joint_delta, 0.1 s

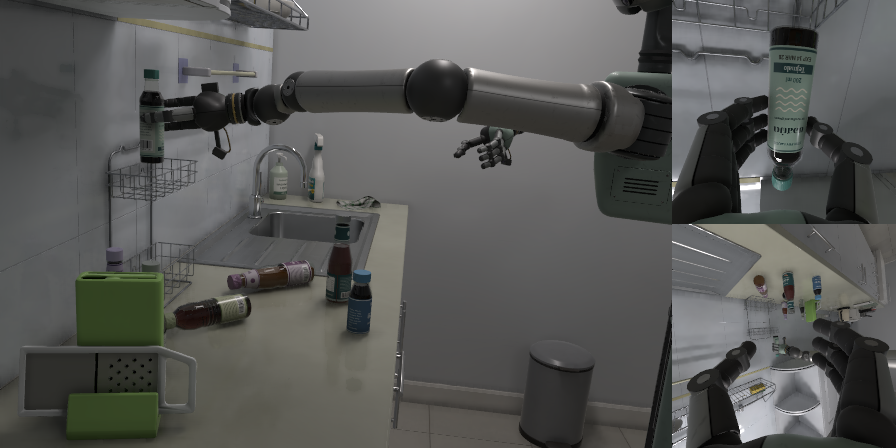R joints 117 103 -109 131 -41 30 -15, 447 -261 321, 41 79 -45, -88 48 3, 66, tips 0 -42 145, 23 41 146, 0 41 147, -23 42 146. L joints 98 35 -106 55 -17 -38 23, 932 419 401, 91 38 -16, -39 92 1, 38, tips 0 31 145, 23 -25 147, 0 -24 147, -23 -24 147. Torso joints 819. Base. Camera 97 1441 502, 38 -90 -22, -91 -41 6

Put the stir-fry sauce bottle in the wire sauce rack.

R500502501501499501500501t500499500i500500500r500500500 L473449505386518558487484t500481495i500512496m500513496r500512497 B500500500
